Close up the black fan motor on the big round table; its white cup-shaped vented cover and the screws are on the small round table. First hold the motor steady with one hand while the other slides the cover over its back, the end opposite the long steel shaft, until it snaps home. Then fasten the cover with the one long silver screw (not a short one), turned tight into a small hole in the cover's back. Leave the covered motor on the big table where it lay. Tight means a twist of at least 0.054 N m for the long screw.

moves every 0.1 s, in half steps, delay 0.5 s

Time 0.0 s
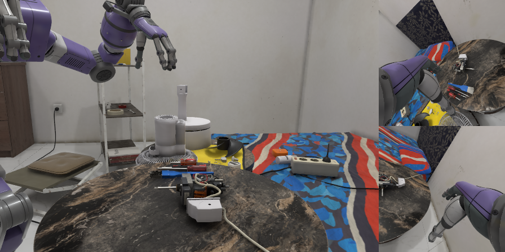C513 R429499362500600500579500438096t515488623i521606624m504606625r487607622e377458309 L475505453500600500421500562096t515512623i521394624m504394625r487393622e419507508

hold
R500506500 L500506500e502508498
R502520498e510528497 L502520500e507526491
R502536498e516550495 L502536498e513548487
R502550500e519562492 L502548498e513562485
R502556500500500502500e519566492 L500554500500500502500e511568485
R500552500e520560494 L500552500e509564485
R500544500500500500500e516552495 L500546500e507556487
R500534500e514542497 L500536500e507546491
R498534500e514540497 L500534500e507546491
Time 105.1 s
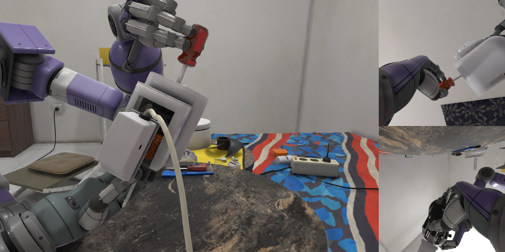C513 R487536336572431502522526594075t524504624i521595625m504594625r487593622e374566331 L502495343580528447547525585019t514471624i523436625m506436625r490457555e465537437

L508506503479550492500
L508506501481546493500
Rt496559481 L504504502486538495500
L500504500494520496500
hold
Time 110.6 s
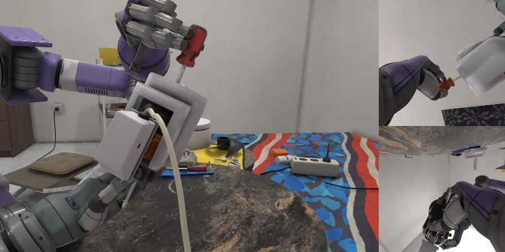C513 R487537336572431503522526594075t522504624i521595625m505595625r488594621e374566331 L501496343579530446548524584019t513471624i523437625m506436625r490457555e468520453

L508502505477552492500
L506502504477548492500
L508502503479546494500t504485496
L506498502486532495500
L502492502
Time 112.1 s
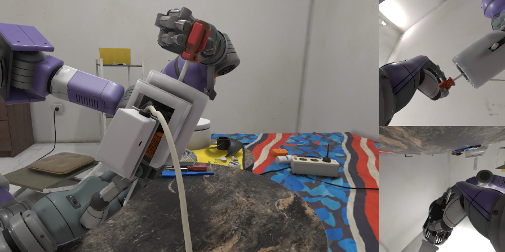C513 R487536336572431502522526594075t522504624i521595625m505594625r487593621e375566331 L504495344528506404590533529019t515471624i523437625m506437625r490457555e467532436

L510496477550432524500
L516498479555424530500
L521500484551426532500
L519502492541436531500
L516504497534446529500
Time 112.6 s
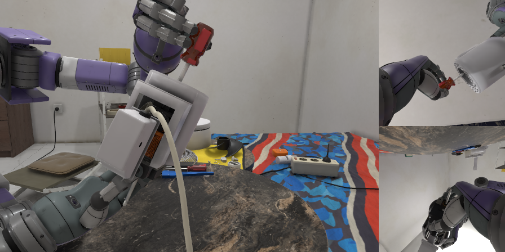C513 R487536336572430502522526594075t523504624i521595625m504594625r487593621e374566331 L504495341569540439558520579019t515471624i523437625m506437625r490457555e469516452

L512502499524462522500
L504500500511480511500
hold
hold
hold
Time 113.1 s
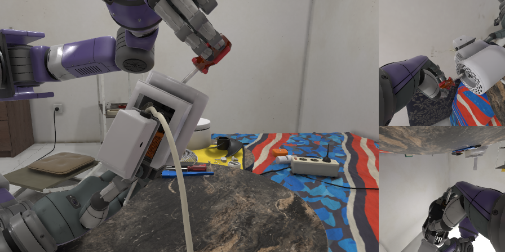C513 R487536336572431502522526594075t523504624i521595625m504594625r487593621e375566331 L509497339568572510499487599019t515471624i523437625m506437625r490457555e469495424

L488494505500486480500
L477488508499472462500
L468486505500468454500
L472492504502472456500
L478496500503478466500
L486498499502486478500
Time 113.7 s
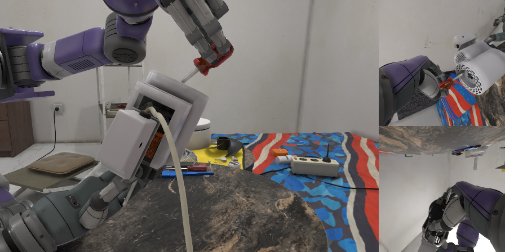C513 R487536336572431502522526594075t523504624i521595625m504594625r487593621e374566331 L509497340560576524487479597019t515471624i523437625m506437625r490457555e465489414

L490502499
L496504500502498498500
L498504500
L498504500
L496504500t501485495
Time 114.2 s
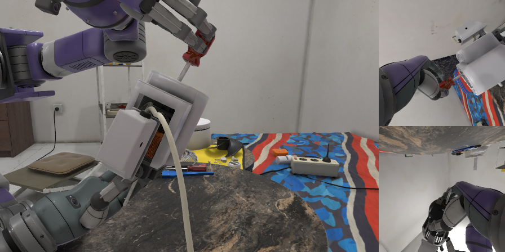C513 R487536336572431502522526594075t523504624i521595625m504594625r487593621e375566331 L504494342575552541460488591019t515471624i523437625m506437625r490457555e465489413

L496506500500504500500
L496504502494518496500e513506537
L496502506486536495500
L495502510481546493500
L495504510481548493500
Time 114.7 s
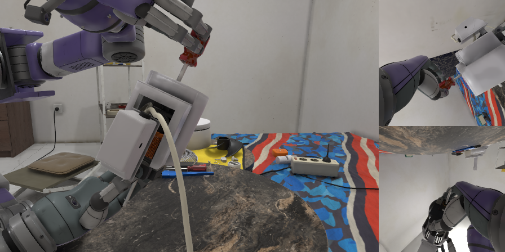C513 R487536336572431502522526594075t523504624i521595625m504594625r487593621e374566331 L502495342576546545454490588019t515471624i523437625m506437625r490457555e465490411

L497504510481552493500
L499504512479554494500
L499506514477560492500e499542612
Rt496559481 L499506514477562492500t504485496m500506497e489532611
L499508514477562492500
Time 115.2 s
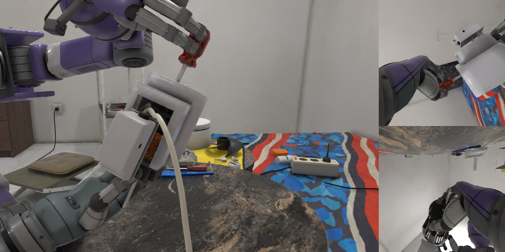C513 R487536336572431503522526594075t524504624i521595625m504594625r487593621e374566331 L502495342586546522475500597019t514471624i523437625m506437625r490457555e469493424

L499508510477560492500
L501508508481546493500e484492553
L505506508488530497500e490486529
L502504506492522497500
L504506504492520497500
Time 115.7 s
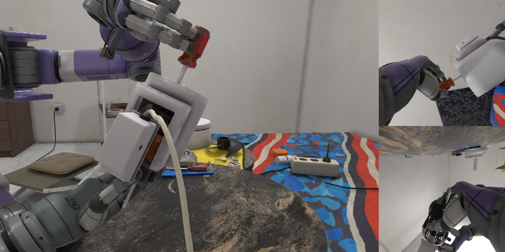C513 R487537336572431503522526594075t524504624i521595625m504594625r487593621e374566331 L502496342588540474521517596019t514471624i523437625m506437625r490457555e470503451

L504506504492520499500
L502506502492522499500
L504506502490530495500
L506506504485542493500
L506508505481550493500
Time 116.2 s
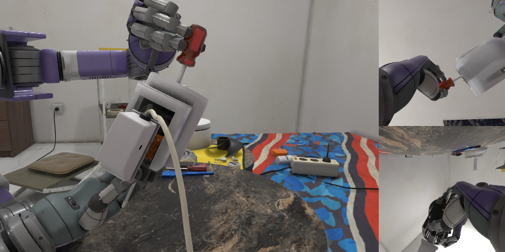C513 R487536336572431502522526594075t523504624i521595625m504594625r487593621e374566331 L502496343569526433561529574019t514471624i523437625m506437624r490457555e466504463

L508506505479550492500e501564418
L508506505479548492500e502546402
L508508503479546494500e504520395
L506506502486532495500e502502420
L502500500494514498500
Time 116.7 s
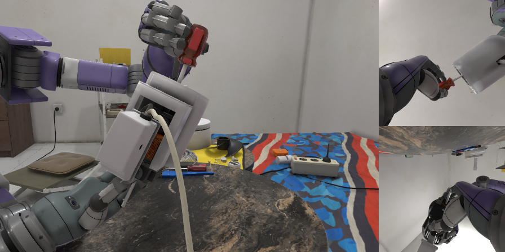C513 R487536336572431502522526594075t524504624i521595625m504594625r487593621e374566331 L502496344550517415579532553019t514471624i523437625m506437624r490457555e467520457

L500494500
L502492502e501498490
L502492500508488501500e499508510
L498490496516468503500
L492490495527450506500
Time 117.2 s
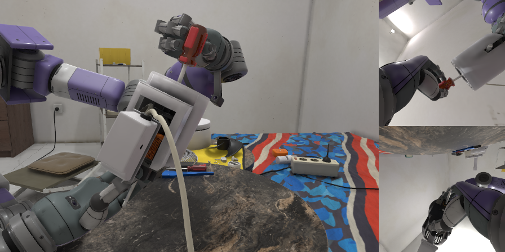C513 R487536336572431502522526594075t523504624i521595625m504594625r487593621e374566331 L503496344512498401594533510019t514471624i523437625m506437624r490457555e468529434

L487490491537440507500
L489490487539440509500
L493492487537444511500
L497494486535448511500
L501494484539444515500
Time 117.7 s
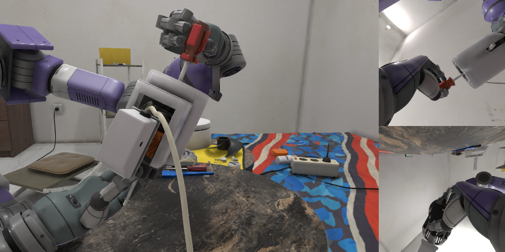C513 R487536336572430502522526594075t523504624i521595625m504594625r487593621e375566331 L504495344521504402592533521019t515471624i523437625m506437624r490457555e467530437

L508496479548434522500
L516496481550428528500
L521498484549428532500
L519502490545436532500e481422383
L516504495536444529500e474430400
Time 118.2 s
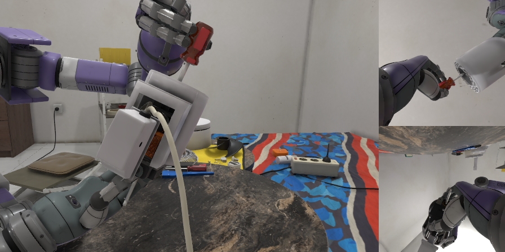C513 R487536336572430502522526594075t523504624i521595625m504594625r487593621e374566331 L503495341561535429567524570019t515471624i523437625m506437624r490457555e469514452

L512504499526456524500
L506500502515476513500
L500500502504494504500
L500498502
hold
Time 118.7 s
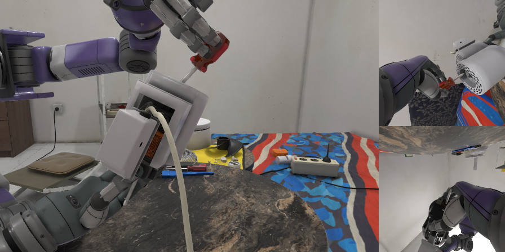C513 R487536336572431502522526594075t523504624i521595625m504594625r487593621e374566331 L508497339569572502506491599019t515471624i523437625m506437624r490457555e469493426

hold
L498498500
hold
L498498500
L498498500
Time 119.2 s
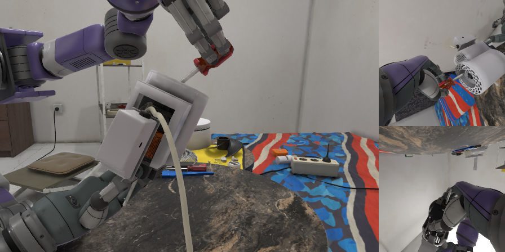C513 R487536336572431502522526594075t523504624i521595625m504594625r487593621e374566331 L509497340558578524488479597019t515471624i523436625m506437624r490457555e465487415

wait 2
L486492505500484480500
L475488508499470460500
L470488506500468452500
L474492504502470456500
Rt495559481 L478496500503478466500
L484498499504488478500
L490502501503494490500
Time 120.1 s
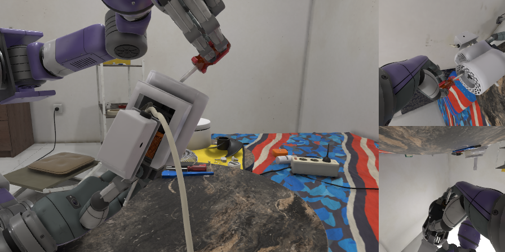C513 R487536336572431502522526594075t523504624i521595625m504594625r487593621e374566331 L508497340562574527483480596019t515471624i523436625m506437624r490457555e465487416

L496504500
L498504500t502485496i499509497m500505498
L498504498
L496504498
L496504500498502500500
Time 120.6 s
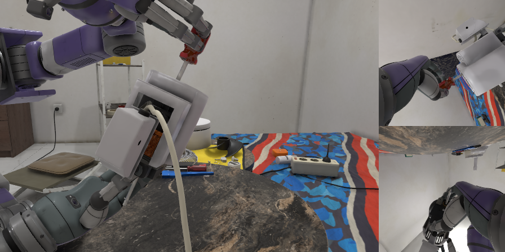C513 R487536336572431502522526594075t521504624i521595625m504595625r487594621e375566331 L502494342576548544455490589019t515471624i523436625m506437624r490457555e464486413

L496504504492518499500
Rt498559481r501489501 L496504506488536495500
L497504510483546493500
L495502510481548493500e522532599
L497504512479552494500e515534605
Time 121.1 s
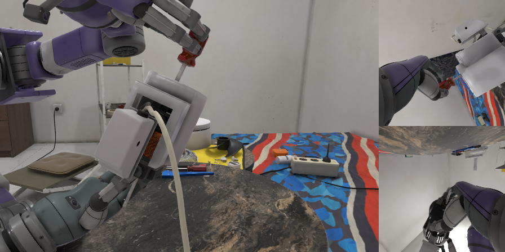C513 R487536336572431502522526594076t521504624i521595625m504595625r487594621e374567331 L502495342576547544455490589019t514471624i523437625m506437624r490457555e464486413

L497504512479556494500
L497504512477558492500
L499510512477562492500
L501510512479560492500
L499508512479558492500
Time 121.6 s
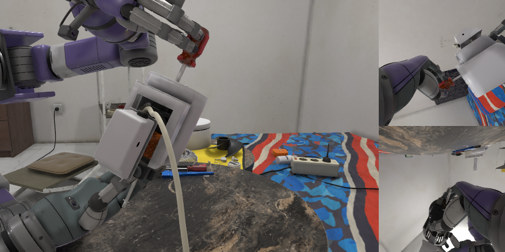C513 R487536336572431503522526594075t522504624i521595625m504595625r487594622e374567331 L502495342588546508489505599019t514471624i523437625m506437624r490457555e469492430

L501508508482546495500t505485496
Rt499559481r500490501 L505506508486530497500
L504504506490522497500
L502504504492520497500
L502506504492520499500
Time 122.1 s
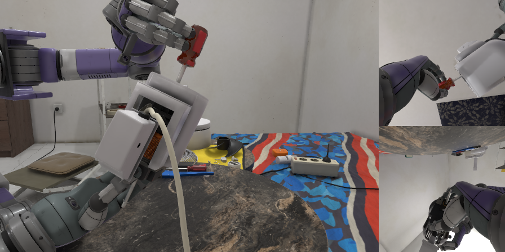C513 R487536336572431503522526594076t522504624i521595625m504595625r488594622e374565331 L501496343580535452542523588019t514471624i523437625m506437624r490457555e468502456

L502506504492522499500
L504506502490530495500
L506508504485542493500
L506508505481550493500
L506506505479550492500e506560425
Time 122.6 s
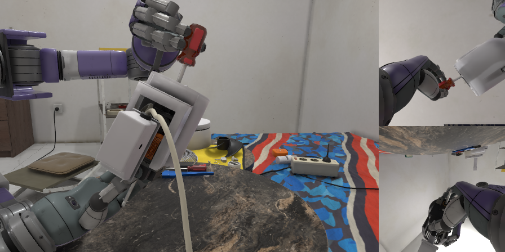C513 R487536336572431502522526594075t523504624i521595625m504594625r487593622e374565331 L502495344566525429564530570019t514471624i523437625m506437624r490457555e466504464

L508506503479548492500e507542409
L510508503481546493500e504522397
L504502502486534495500t506484496m499505499e503502415
L500498500494516498500
L502496500
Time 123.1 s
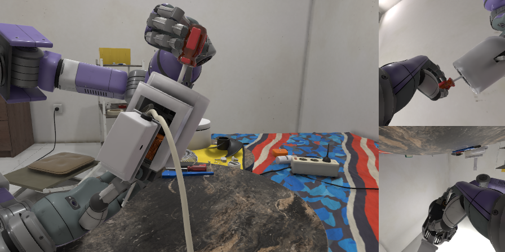C513 R487536336572431502522526594075t523504624i521595625m504594625r487593622e374565331 L502496344538512408586533539019t514471624i523437625m506437624r490457555e467522454

Rr501492500 L502492502e501500488
L500492500506490502500
L498492498514470503500
L494490496527452506500t501485496i499510497
L487490491537440507500
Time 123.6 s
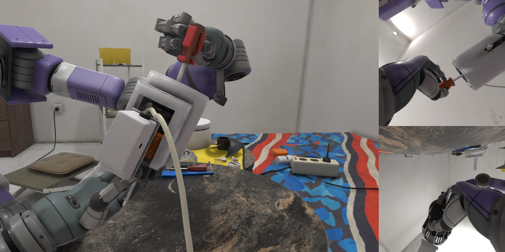C513 R487536336572430502522526594075t523504624i521595625m504594625r487593622e374566331 L503495344510499400594532509019t515471624i524437625m506437625r490457555e468527434

L487490487539438509500
L493492487535444511500
L497492486535446513500
L501494484539446515500
L509496481548438520500
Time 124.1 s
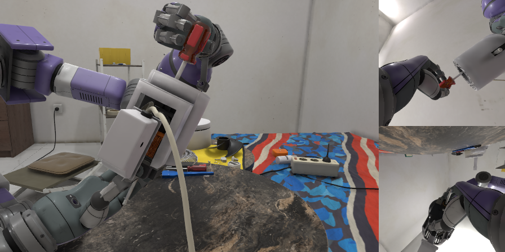C513 R487536336572430502522526594075t523504624i521595625m504594625r487593622e375566331 L503495343535515408587532538019t517471624i524436625m506437625r490457555e468528442

L516498479550428528500
L521498482549426532500t500485496
L519500490545434532500e481420385
L516504497536444529500
L514504499528456524500
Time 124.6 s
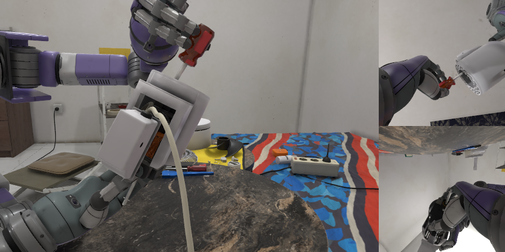C513 R487536336572430502522526594075t523504624i521595625m504594625r487593622e374566331 L503495341568546443555518581019t517471624i524436625m506437625r490457555e470508450

L508502499515476515500
hold
hold
hold
hold
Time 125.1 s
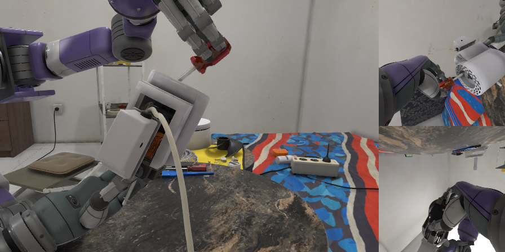C513 R487536336572430502522526594075t523504624i521595625m504594625r487593622e374566331 L509497340562577516495484599019t515471624i524436625m506437625r490457555e467488422

hold
L500500502
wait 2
L500498500
Le501510492
Le503524488
Re502500498 Le502534480
Le500538474
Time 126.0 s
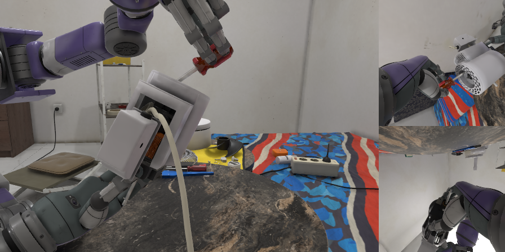C513 R487536336572431502522526594075t523504624i521595625m504594625r487593622e374566331 L509497340557579523489479597019t515471624i524436625m506437625r490457555e465485416

Le498536472
Le495534468
Rt496559482i499462497m501480498 Le493532468
Le489536469
Le487532467
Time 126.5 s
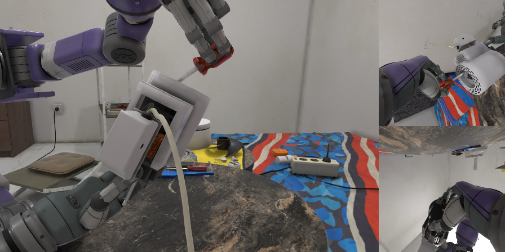C513 R487536336572431502522526594075t523504624i521595625m504594625r487593622e374566331 L509497340557579523489480597019t515471624i524436625m506437625r490457555e465490413

L498498500502498496500e488526471
L490496503502486476500e495532482
L480490506502472454500e500538498
L472490504502468448500e500534500
L472494502502470454500
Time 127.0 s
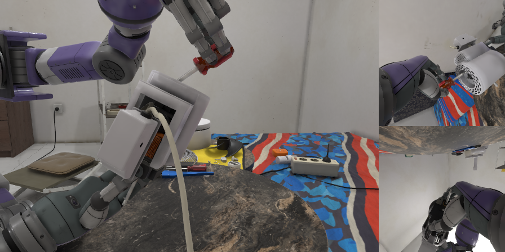C513 R487536336572431502522526594075t523504624i521595625m504594625r487593622e374566331 L509497340557579523489480597019t515471624i524436625m506437625r490457555e464500405

L478496500503478466500
L484498499504486476500
L492500501503492488500
L496504500
L498504500
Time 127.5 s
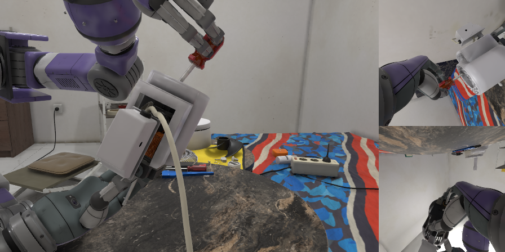C513 R487536336572431502522526594075t522504624i521595625m504594625r487594622e374566331 L506495341573558537465486593019t515471624i524436625m506437625r490457555e463509402

L498504500
L496504498
L496504498500502500500
L496504502494518498500
L497504508486534495500
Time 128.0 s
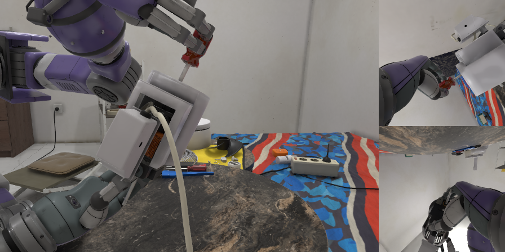C513 R487536336572431502522526594075t522504624i521595625m504594625r487594622e374566331 L503495342577545545454490588019t515471624i524436625m506437625r490457555e462511400

L497502510481544493500
L495502510481548493500
L495504512479552494500
L497506512477554494500e507562584
L499506512477558492500e499560586
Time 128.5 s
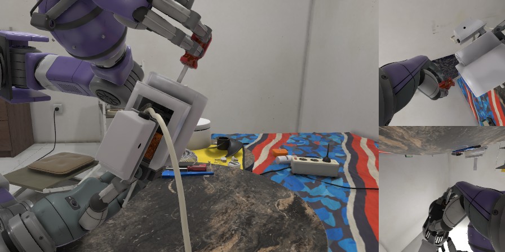C513 R487536336572431502522526594075t523504624i521595625m504595625r487594622e374566331 L503496342581546537462494592019t514471624i524437625m506436625r490457555e463513402

L501506512477562492500t504485495i498509497m500506497
L501508514475562492500
L501508512475562492500
L505508512475562492500e487530557
Rt498559481r500491500 L509508511473562492500e483540513
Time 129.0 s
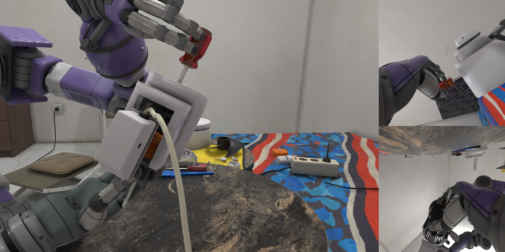C513 R487536336572431503522526594075t523504624i521595625m504595625r488594622e374566331 L502496342590542487508514599019t513471624i524437625m506436625r490457555e467527422

L511508511473558492500e484538477
L509508507475556492500
L506506505477554492500
L508508503479550492500
L508506503481548493500t505484496
